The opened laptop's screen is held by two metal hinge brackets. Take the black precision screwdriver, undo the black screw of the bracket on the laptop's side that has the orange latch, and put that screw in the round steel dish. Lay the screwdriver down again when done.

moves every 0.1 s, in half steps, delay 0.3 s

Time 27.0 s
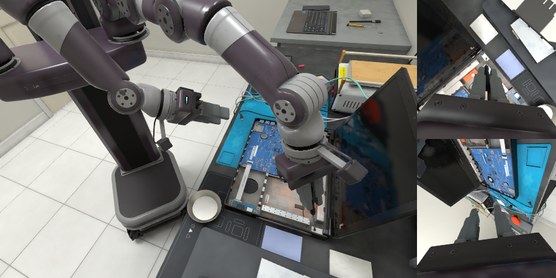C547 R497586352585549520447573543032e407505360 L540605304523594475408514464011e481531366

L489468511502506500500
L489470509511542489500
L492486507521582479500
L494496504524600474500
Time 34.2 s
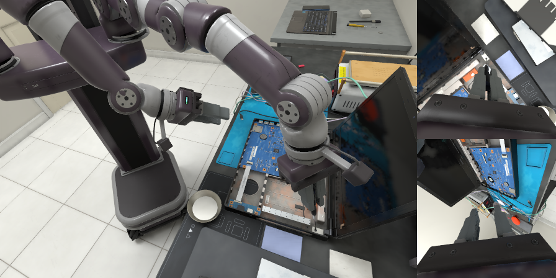C547 R497586352585549520447573543032e408505360 L541605303523594476408513464011e481534366

L490482507
L489466511502506500500
L489470509511542489500
L492486507521582479500
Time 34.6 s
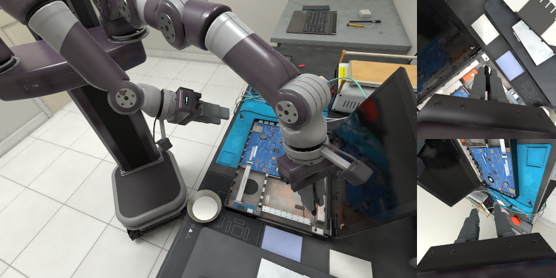C547 R497586352585549520447573543032e408505360 L541605303523594475408513464011e481533367

L496496504524600474500
L498496502524602474500
L496498502524602474500
L494498502524604472500
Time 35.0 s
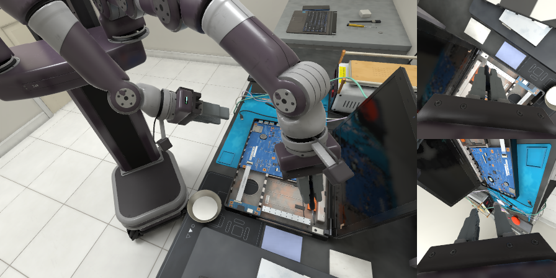C547 R497586352585549520447573543032e407505360 L539601304523594476405527516011e481524367

L494496502524604472500
L498494502524602474500
L498498504524604474500
L496498504524604472500
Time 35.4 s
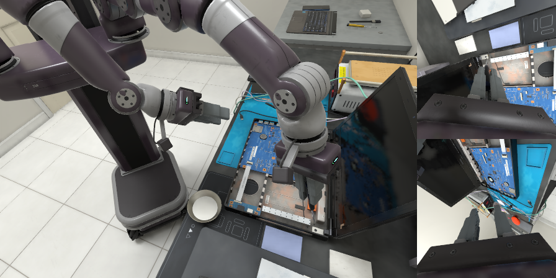C547 R497586352585549520447573543032e407505360 L539601304523594476452533581011e481524367

L496496504524604472500
L496496504524604472500
L496498504524604472500
L496498502524602472500
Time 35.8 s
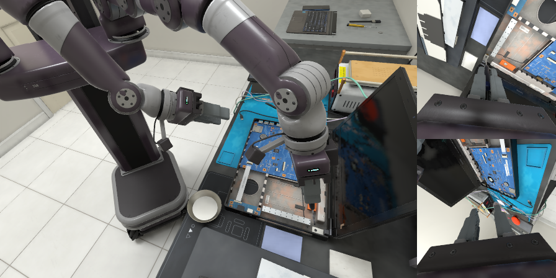C547 R497586352585549520447573543032e407505360 L539601305523594476530517594011e481523367

L498498502524602472500
L498496502524604472500
L498496500526604472500
L498496502524602472500
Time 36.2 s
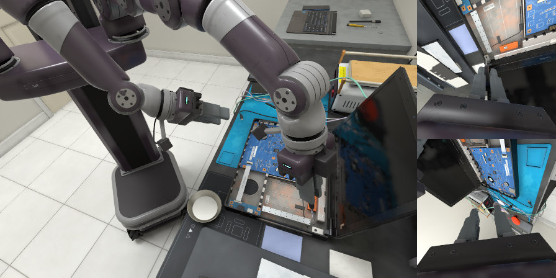C547 R497586352585549520447573543032e407505360 L539601305523594475589490545011e481523367

L498496502524604472500
L498496502524604472500
L498496500524604472500
L496498500524602472500
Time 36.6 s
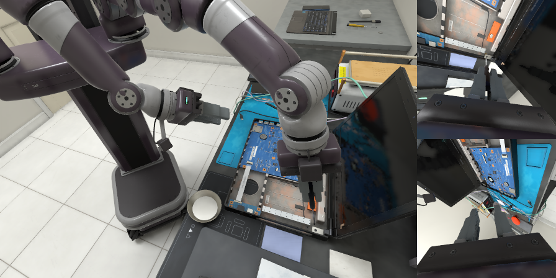C547 R497586352585549520447573543032e407505360 L540601305522594476589470466011e481524367

L496496500524602472500
L496496502524604472500
L496496502524604472500
L496498500522596474500
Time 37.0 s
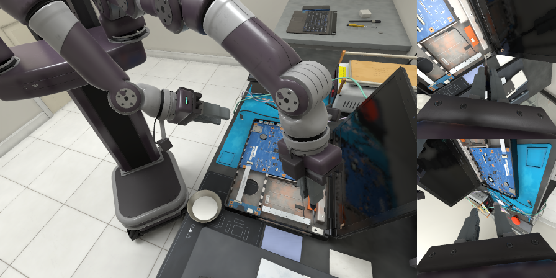C547 R497586352585549520447573543032e407505360 L540601305523594476531470410011e481525367

L500504500513560485500
L500510500
L498506500500502498500
L496500500
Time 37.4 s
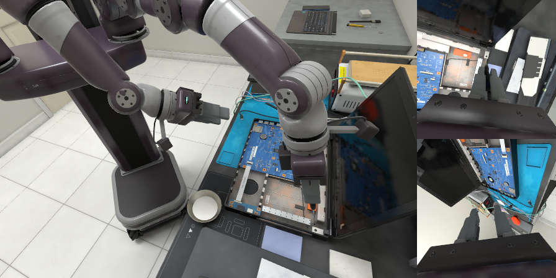C547 R497586352585549520447573543032e407505360 L540602304522594476465485408011e481526367

hold
hold
L500504500
L502510496
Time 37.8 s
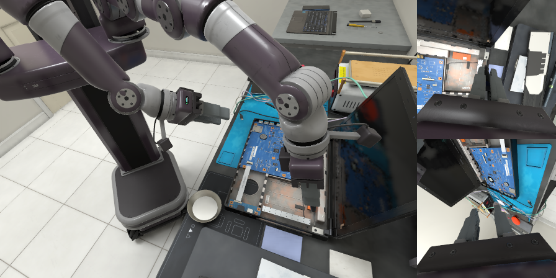C547 R497586352585549520447573543032e407505360 L540603304523594476464485408011e481528367

L502512498
L500508500
L496506502
L494504502498496500500e500524500
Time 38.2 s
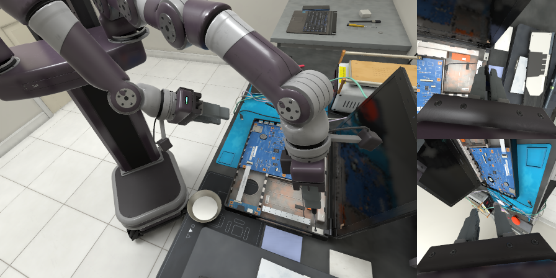C547 R497586352585549520447573543032e407505360 L541605303523594476464485408011e481535367

L496504502493468509500
L496506502485436517500
L498506504480418523500
L496506502478406526500
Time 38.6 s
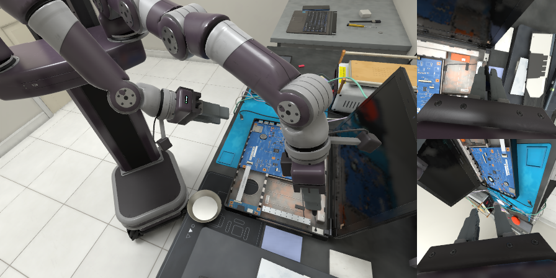C547 R497586352585549520448573543032e408505360 L541605303523594476474482405011e481540367

L496506504476398528500e504484498
L494506504476394528500
L492506505476394528500
L492506507476394530500
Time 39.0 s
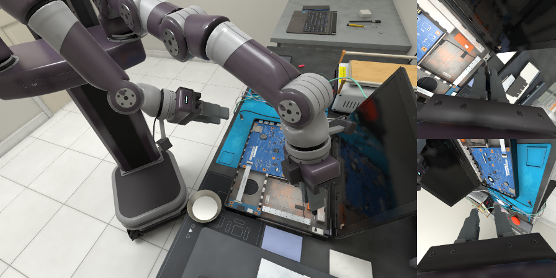C547 R497586352585549520448573543032e408505360 L541605303523594475543468416011e481538367

L492506507476396530500
L493506509476398530500
L492506507476396530500
L490504505478394530500
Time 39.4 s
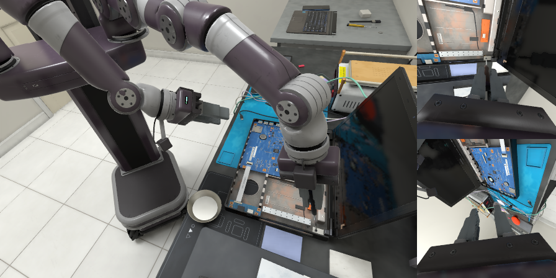C547 R497586352585549520447573543032e408505360 L541606304523594475593471479011e481533367

L490504505478396530500
L492506507476396530500
L492506505476394530500
L492506507476396530500
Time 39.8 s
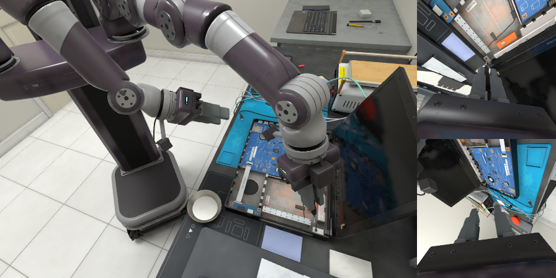C547 R497586352585549520447573543032e408505360 L541606304524594475583494556011e481532367

L492504505476396530500
L492504505476396530500
L492504505476394530500
L492504505476396530500
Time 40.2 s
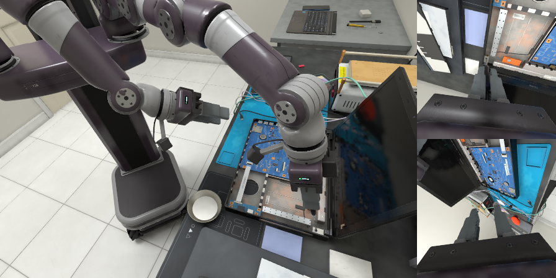C547 R497586352585549520447573543032e408505360 L541606304524594475519521596011e481531367

L492504505476396530500
L492504507476396530500
L494504506476396532500
L494504506476396532500
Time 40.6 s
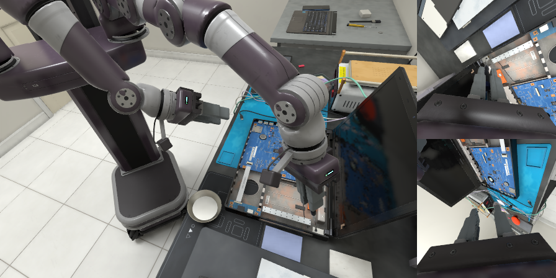C547 R497586352585549520447573543032e408505360 L540606303524594475441535573011e481531366

L494504504478396530500
L494504504478396530500
L494504504482416523500
L494502502491456513500
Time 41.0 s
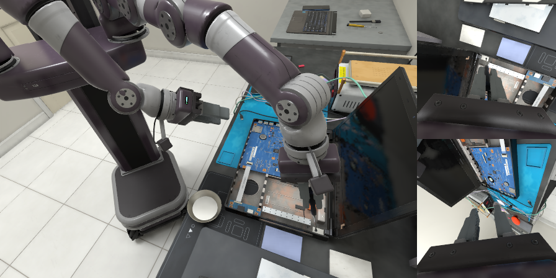C547 R497586352585549520447573543032e408505360 L541605303523594475403524503011e481533367

L496502502
L496502502500498502500
hold
hold
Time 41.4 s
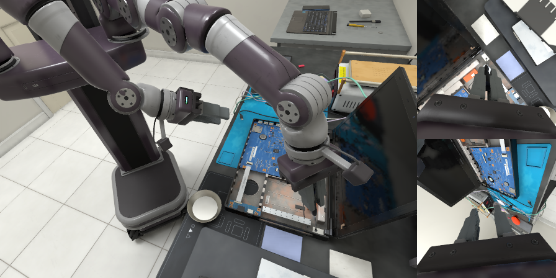C547 R497586352585549520447573543032e408505360 L541605303523594476408513464011e481536367

L492482507
L489466511502506498500
L491470509511542489500
L490486507521582479500
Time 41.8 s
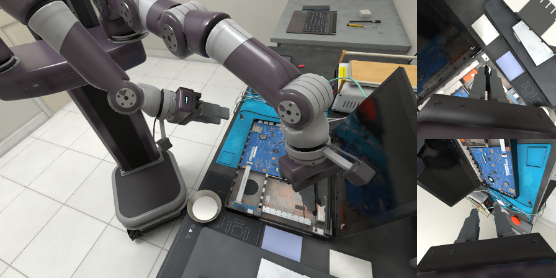C547 R497586352585549520447573543032e408505360 L541605303523594475408513464011e481534367

L494496504524600474500
L496496502524602474500
L496498502524604474500
L494498504524604472500
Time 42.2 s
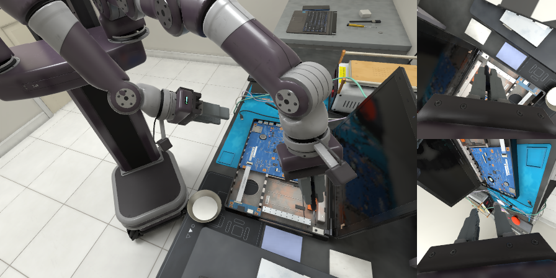C547 R497586352585549520447573543032e407505360 L540601304523594476405527516011e481526367

L494498504524602472500
L496496502524602474500
L498496504524604474500
L498496504524604472500
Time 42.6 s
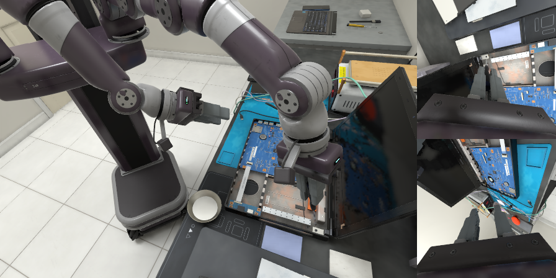C547 R497586352585549520447573543032e407505360 L540601304523594476452533581011e481525367

L496498504524604472500
L496496504524604472500
L496498504524604472500
L496498504524604472500
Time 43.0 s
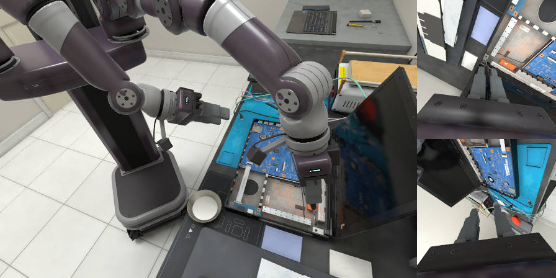C547 R497586352585549520447573543032e408505360 L540601304523594476530517594011e481525367

L498496504524604472500
L498496502524602472500
L498496502524602472500e502510498
L498496500526604472500
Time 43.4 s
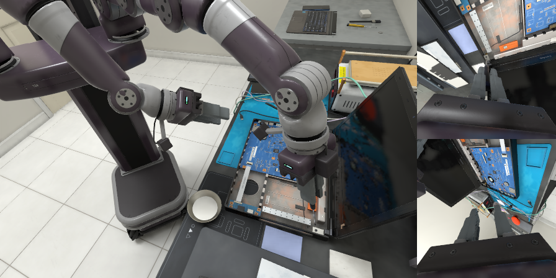C547 R497586352585549520447573543032e407505360 L540601305523594475589490544011e481524367

L498496502524602472500
L496498500524604472500
Re500502500 L496496500524602472500e502504498
L496496500524602472500
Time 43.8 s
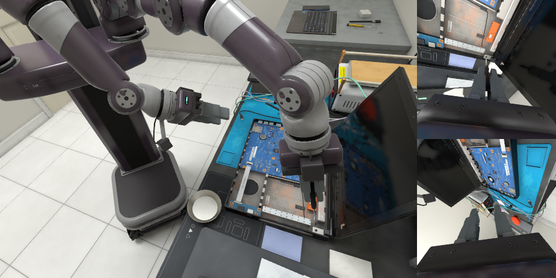C547 R497586352585549520447573543032e407505360 L540601305522594476589470466011e481526367

L496496500524602472500
L496498500524604472500
L498496502524606472500
L498498502522596474500
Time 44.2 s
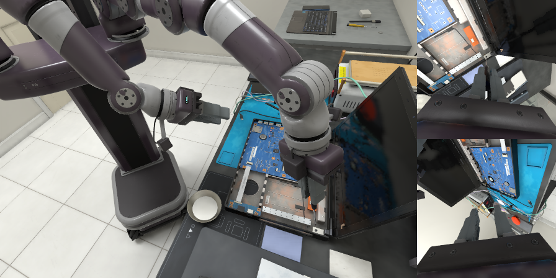C547 R497586352585549520447573543032e407505360 L540601304523594476532470410011e481526367

L498504500513560483500
L496510502501522492500
L498506502
hold
